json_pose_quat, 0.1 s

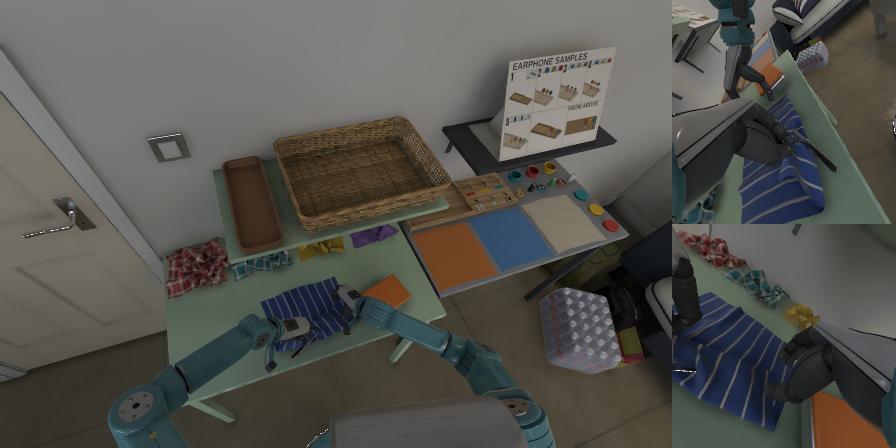R 518 -90 57, 6 20 -98, 100 6 7, 42, tips 15 18 124, 21 75 125, 4 76 125. L 462 60 58, 1 -3 -100, -22 98 -3, 0, tips 14 -43 123, 20 -56 125, 3 -52 124. Base. Camera 156 110 1095, 53 -23 -81, -32 -95 6
{"right": {"position": [0.518, -0.090, 0.057], "rotation": [0.046, -0.678, -0.728, -0.094], "gripper": 0.042, "thumb": [0.015, 0.018, 0.124], "index": [0.021, 0.075, 0.125], "middle": [0.004, 0.076, 0.125]}, "left": {"position": [0.462, 0.060, 0.058], "rotation": [0.002, -0.109, 0.994, -0.017], "gripper": 0.000, "thumb": [0.014, -0.043, 0.123], "index": [0.020, -0.056, 0.125], "middle": [0.003, -0.052, 0.124]}, "base": [0.000, 0.000, 0.000]}

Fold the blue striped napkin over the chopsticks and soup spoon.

{"right": {"position": [0.524, -0.088, 0.059], "rotation": [0.048, -0.652, -0.751, -0.087], "gripper": 0.047, "thumb": [0.015, 0.016, 0.124], "index": [0.021, 0.078, 0.125], "middle": [0.004, 0.078, 0.125]}, "left": {"position": [0.453, 0.059, 0.057], "thumb": [0.018, -0.064, 0.114], "index": [0.020, -0.038, 0.117], "middle": [0.004, -0.046, 0.121]}}
